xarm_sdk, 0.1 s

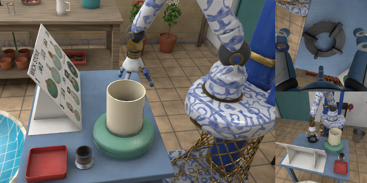R 288 -304 772, 0 0 -100, 89 -46 0, 142, tips 0 -91 141, 81 46 140, -81 46 140. Base. Camera 849 486 1424, -49 -65 -58, -83 56 7
arm.set_servo_cartesian([287.8, -304.4, 771.6, 179.9, -0.1, 62.9])
arm.set_gripper_position(850)
arm.move_thumb(0.0, -91.1, 141.4)
arm.move_index(80.6, 46.3, 140.0)
arm.move_middle(-80.6, 46.4, 140.0)
base.move(0.0, 0.0, 0.0)

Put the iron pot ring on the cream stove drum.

arm.set_servo_cartesian([288.4, -305.2, 751.3, 179.8, -0.1, 62.9])
arm.move_thumb(0.0, -79.1, 146.4)
arm.move_index(69.6, 40.4, 146.0)
arm.move_middle(-69.6, 40.4, 146.0)
base.move(0.1, 0.1, 0.0)
